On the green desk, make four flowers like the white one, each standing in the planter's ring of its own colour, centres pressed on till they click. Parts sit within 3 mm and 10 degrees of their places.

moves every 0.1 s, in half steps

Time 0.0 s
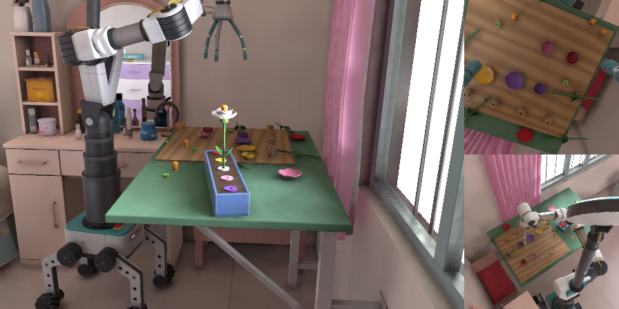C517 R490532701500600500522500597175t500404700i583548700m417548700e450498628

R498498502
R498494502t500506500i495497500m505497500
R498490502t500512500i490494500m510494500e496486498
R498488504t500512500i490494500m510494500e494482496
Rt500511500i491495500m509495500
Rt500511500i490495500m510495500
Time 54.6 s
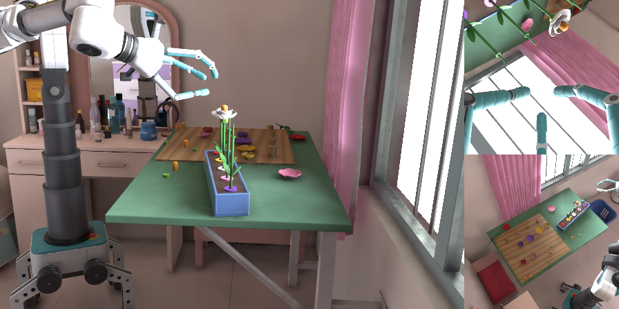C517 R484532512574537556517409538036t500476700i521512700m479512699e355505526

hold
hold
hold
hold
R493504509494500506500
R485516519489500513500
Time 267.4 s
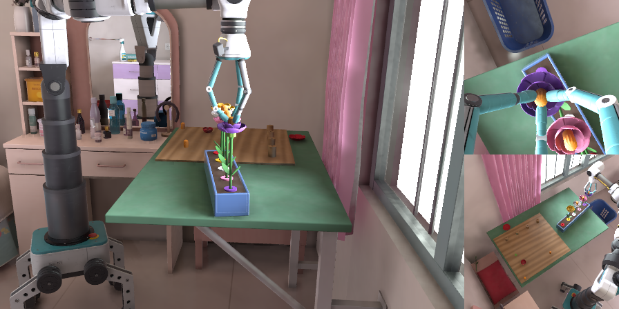C517 R499556517500600500441500581013t500486698i511507698m490506698e408486541

Rt500506498i492495497m508495497
Rt500505499i494496498m507496498
Rt500504499m506496498
Ri495496498m505497498
Rt500503499i496497499m504497498
Rt500502500i498498500m503498499
hold
Rm502499499
Rt500501500i499499500m501499500
Rm500499500
Rt500500499i500500499m499500500
hold
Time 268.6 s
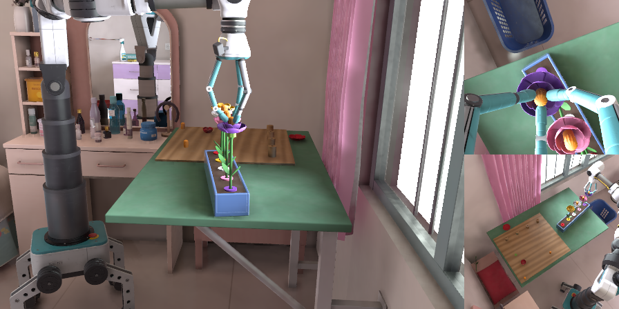C517 R499555517500600500441500581016t500484698i512507698m488506699e408486541

Rt500499500i501500500
Rt500502500i498499500m503499499
Rt500506499i493496498m508496498
Rt500510497i488493496m512494496
R496496504t500507498i491494497m509495497
R494496506t500504499i494496498m506497498
Rt500502500i497498499m503498499
R494496506t500501500i498499499m502499499
Rt500501500i499499500m501499500
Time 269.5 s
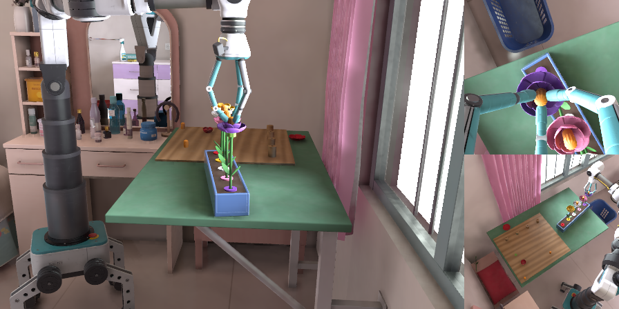C517 R499555518500600500441500581015t500485699i512507699m489506699e408485540

Ri500499500m500499500
Rt500500499
Ri500500499m500500499
Rt500499500
Rt500501500i499500499
Rt500505499i494496498m506497498
Rt500510497i489494496m511494496
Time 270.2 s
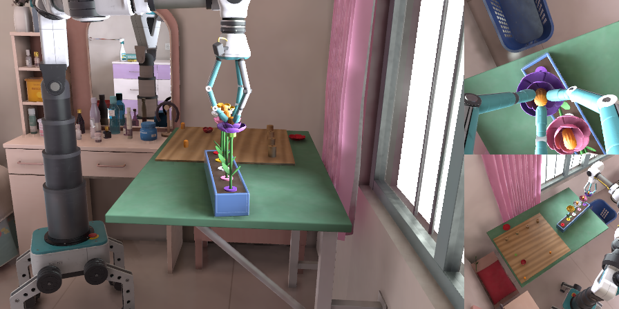C517 R499555518500600500441500581015t500485699i512507698m489506698e408485540

Ri488493496m512493496
Rt500508498i490494497m510494497
Rt500506499i493495498m507495498
Rt500504499i495496498m506497498
Rt500502499i497498499m504498499
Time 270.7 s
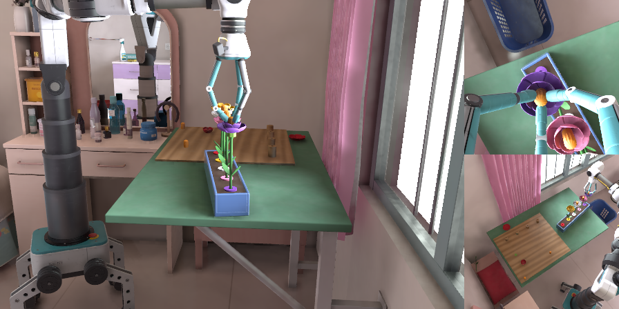C517 R499555518500600500441500581013t500486699i511507698m490506698e408485540

Rt500501499i498499499m502499499
Rt500501500i499499500m501499500
Rt500501500m500499500
Rm501499500
hold
Rt500501500i499500500m501500500
Rt500499500i501500500m500501500
Rt500498500i501501500m499501500
Rt500498500i502501500m498501500
Rt500497500i503502500m497501500
Ri504502500m495503500
hold
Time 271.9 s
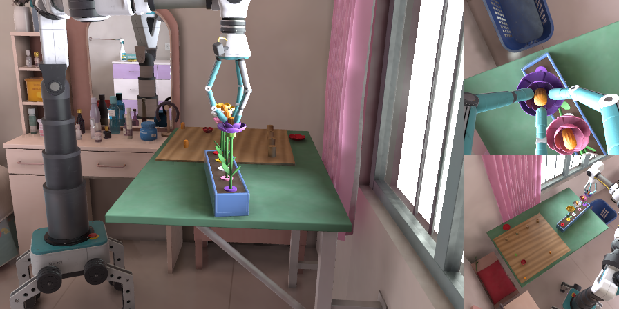C517 R499555518500600500441500581023t500481699i515509699m486508699e408486540

Rt500499500
Ri501501500
Rm499500500
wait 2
R496492502
R496486502
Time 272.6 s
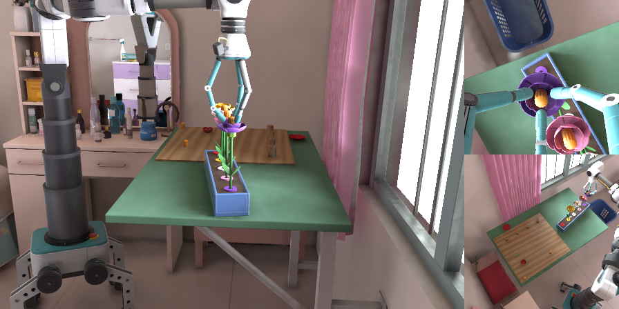C517 R499555518500600500441500581027t500480699i517510699m482510699e408485540

R496478502
R496474502
hold
R496486502
hold
